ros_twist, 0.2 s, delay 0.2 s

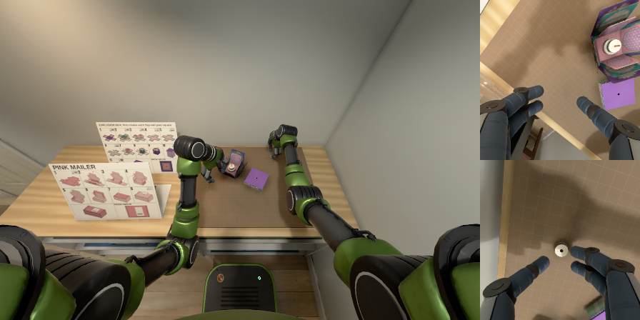R 756 -204 58, 0 0 -100, -94 -34 0, 28, tips 0 -23 145, 12 22 146, -12 22 146. L 496 101 213, 0 0 -100, 64 -77 0, 45, tips 0 32 146, 12 -30 146, -12 -30 147. Base. Head 0 52. Camera 110 0 807, 62 0 -79, 0 -100 0

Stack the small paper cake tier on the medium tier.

right_twist: {linear: {x: 0.000, y: 0.001, z: -0.053}, angular: {x: 0.00, y: 0.00, z: 0.00}}
right_gripper: {position: 0.028}
right_thumb: {thumb_x: 0.000, thumb_y: 0.000, thumb_z: 0.000}
right_index: {index_x: 0.000, index_y: 0.000, index_z: 0.000}
right_middle: {middle_x: 0.000, middle_y: 0.000, middle_z: 0.000}
left_twist: {linear: {x: 0.000, y: 0.000, z: 0.000}, angular: {x: 0.00, y: 0.00, z: 0.00}}
left_gripper: {position: 0.045}
left_thumb: {thumb_x: 0.000, thumb_y: 0.000, thumb_z: 0.000}
left_index: {index_x: 0.000, index_y: 0.000, index_z: 0.000}
left_middle: {middle_x: 0.000, middle_y: 0.000, middle_z: 0.000}
cmd_vel: {linear: {x: 0.000, y: 0.000}, angular: {z: 0.00}}
head: {pan: 0.00, tilt: 0.00}
